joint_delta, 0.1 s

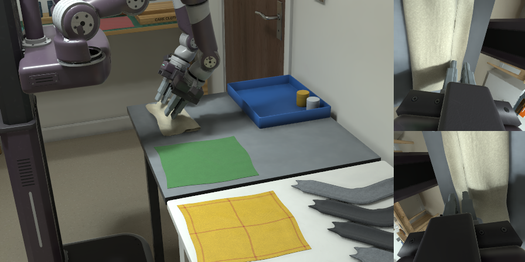R joints -14 75 -11 104 -156 -45 84, 322 -59 48, -56 16 -81, 82 0 -57, 14. L joints -12 75 -10 107 -157 -43 83, 317 73 47, -56 -16 -81, -82 0 57, 13. Torso joints 791. Base. Camera 21 -1671 766, 21 88 -43, 97 -25 -5

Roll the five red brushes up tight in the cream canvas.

R491469523563549610445497 L489470523564558613439500
